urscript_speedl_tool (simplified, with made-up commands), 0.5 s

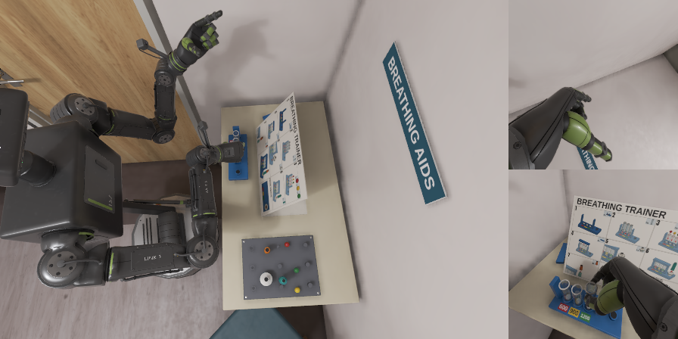R -105 922 463, -2 85 52, 100 -1 6, 10, tips 14 30 124, 15 65 125, 7 45 63, -10 43 56, -22 41 51. L -134 495 575, 64 -57 -51, -46 25 -85, 72, tips 15 12 123, 15 -106 124, 6 -43 75, -10 -40 66, -21 -39 60. Base. Camera 1862, -3 93 36, 100 3 0

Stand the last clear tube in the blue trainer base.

right: speedl(in_tool([-0.016, 0.000, 0.027, 0.00, 0.00, 0.00]), a=5)
right: rq_move(255)
right: set_thumb([0.000, 0.000, 0.000])
right: set_index([0.000, 0.000, 0.000])
right: set_middle([0.000, 0.000, 0.000])
right: set_ring([0.000, 0.000, 0.000])
right: set_little([0.000, 0.000, 0.000])
left: speedl(in_tool([0.000, 0.000, 0.000, 0.00, 0.00, 0.00]), a=5)
left: rq_move(65)
left: set_thumb([0.000, 0.000, 0.000])
left: set_index([0.000, 0.000, 0.000])
left: set_middle([0.000, 0.000, 0.000])
left: set_ring([0.000, 0.000, 0.000])
left: set_little([0.000, 0.000, 0.000])
set_base([0.000, 0.000, 0.000])
